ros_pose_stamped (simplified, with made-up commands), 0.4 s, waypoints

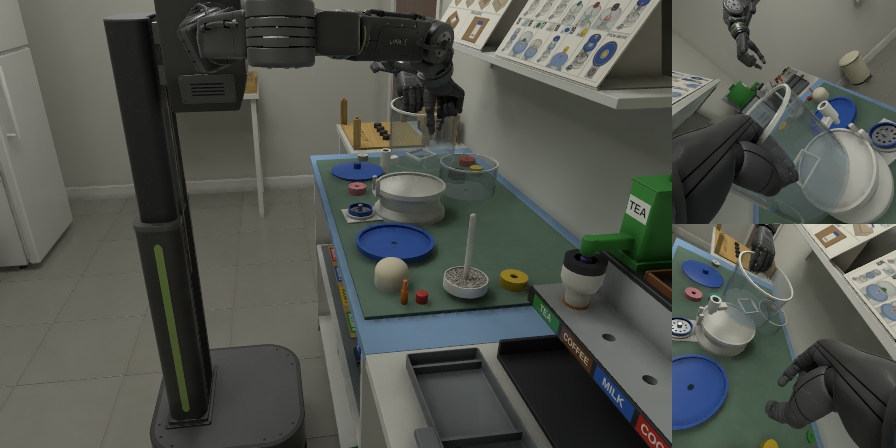R 503 -264 331, 0 0 -100, 66 75 0, 11, tips 13 23 104, 13 56 105, 5 36 63, -8 34 55, -18 33 50. L 551 135 263, 4 -20 -98, -1 98 -20, 0, tips 13 -32 104, 14 -43 104, 4 -41 103, -11 -40 102, -24 -46 91. Base. Camera 173 -1239 603, 12 89 -43, 99 -13 -1
right_pose: {position: {x: 0.5027, y: -0.2637, z: 0.3315}, orientation: {x: -0.354, y: -0.935, z: -0.001, w: 0.000}}
right_gripper: {position: 0.0106}
right_thumb: {thumb_x: 0.0131, thumb_y: 0.0229, thumb_z: 0.1042}
right_index: {index_x: 0.0129, index_y: 0.0560, index_z: 0.1054}
right_middle: {middle_x: 0.0054, middle_y: 0.0362, middle_z: 0.0626}
right_ring: {ring_x: -0.0081, ring_y: 0.0343, ring_z: 0.0551}
right_little: {little_x: -0.0181, little_y: 0.0330, little_z: 0.0503}
left_pose: {position: {x: 0.5508, y: 0.1349, z: 0.2627}, orientation: {x: -0.006, y: 0.995, z: -0.100, w: 0.021}}
left_gripper: {position: 0.0000}
left_thumb: {thumb_x: 0.0129, thumb_y: -0.0321, thumb_z: 0.1039}
left_index: {index_x: 0.0142, index_y: -0.0431, index_z: 0.1044}
left_middle: {middle_x: 0.0039, middle_y: -0.0410, middle_z: 0.1035}
left_ring: {ring_x: -0.0105, ring_y: -0.0403, ring_z: 0.1019}
left_little: {little_x: -0.0241, little_y: -0.0459, little_z: 0.0914}
base: {forward: 0.0000, left: 0.0000, turn_left: 0.000}

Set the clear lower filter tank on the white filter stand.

right_pose: {position: {x: 0.5024, y: -0.2640, z: 0.3310}, orientation: {x: -0.354, y: -0.935, z: -0.001, w: 0.001}}
right_gripper: {position: 0.0105}
right_thumb: {thumb_x: 0.0131, thumb_y: 0.0230, thumb_z: 0.1042}
right_index: {index_x: 0.0128, index_y: 0.0558, index_z: 0.1054}
right_ring: {ring_x: -0.0081, ring_y: 0.0343, ring_z: 0.0547}
right_little: {little_x: -0.0176, little_y: 0.0328, little_z: 0.0498}
left_pose: {position: {x: 0.5523, y: 0.1216, z: 0.2301}, orientation: {x: 0.132, y: 0.985, z: -0.110, w: 0.013}}
left_thumb: {thumb_x: 0.0138, thumb_y: -0.0560, thumb_z: 0.0924}
left_index: {index_x: 0.0161, index_y: -0.0312, index_z: 0.0989}
left_middle: {middle_x: 0.0035, middle_y: -0.0386, middle_z: 0.1019}
left_ring: {ring_x: -0.0099, ring_y: -0.0372, ring_z: 0.1004}
left_little: {little_x: -0.0241, little_y: -0.0457, little_z: 0.0914}
